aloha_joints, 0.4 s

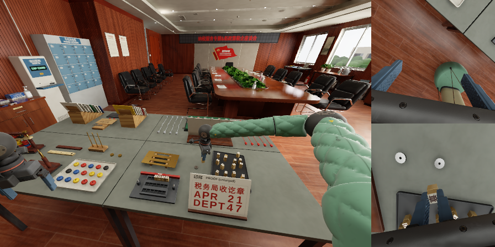R joints 90 56 -109 106 -95 71 -31, 739 -325 122, 0 0 -100, 99 -13 0, 15. L joints 103 79 -104 125 -89 87 -134, 594 431 293, 0 0 -100, 0 -100 0, 110. Torso joints 757. Camera 149 -25 743, 84 -25 -48, -28 -96 0
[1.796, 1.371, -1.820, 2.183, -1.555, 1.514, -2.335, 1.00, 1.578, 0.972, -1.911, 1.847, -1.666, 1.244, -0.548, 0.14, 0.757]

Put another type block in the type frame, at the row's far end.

[1.802, 1.372, -1.816, 2.184, -1.548, 1.522, -2.335, 1.00, 1.571, 0.819, -1.891, 1.851, -1.667, 1.256, -0.312, 0.00, 0.752]
